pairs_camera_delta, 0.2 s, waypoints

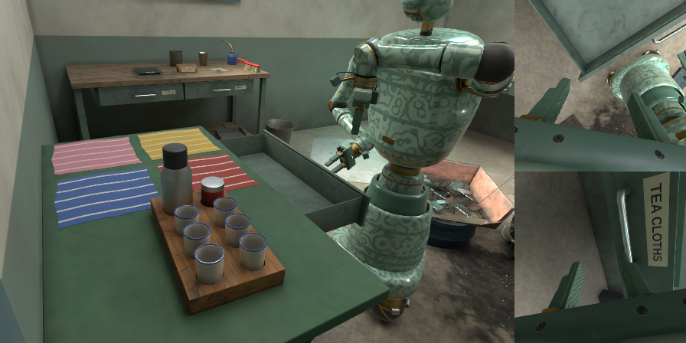R 308 -12 1417, -80 56 -20, -34 -71 -62, 46. L 302 -140 1024, -6 89 46, 27 -43 86, 76. Base. Camera 1297, 6 -89 -45

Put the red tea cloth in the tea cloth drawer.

R: position x=-1 y=+1 z=+0 rotation rx=+0.0 ry=+0.1 rz=+0.0 | L: position x=-1 y=+1 z=+0 rotation rx=+0.0 ry=+0.0 rz=-0.1 | base forward=+0 left=+0 turn_left=+0.0
